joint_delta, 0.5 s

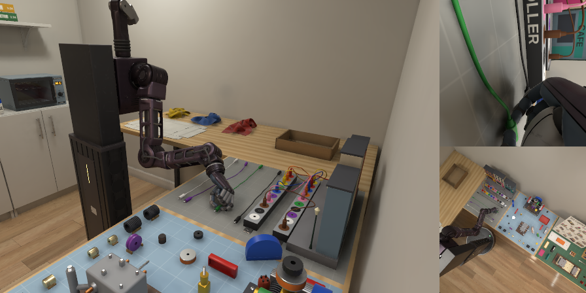R joints -17 8 79 105 -22 -73 -7, -37 -594 3, -67 -10 -74, 14 -99 0, 1, tips 15 29 90, 16 49 92, 6 36 55, -8 34 50, -18 33 45. Torso joints 663. Base. Camera -612 -1045 490, 74 58 -35, 63 -78 3

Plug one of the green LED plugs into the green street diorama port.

R495508507527511469483499t501504498i500496498m500501498r499502497l500500499 B500500500
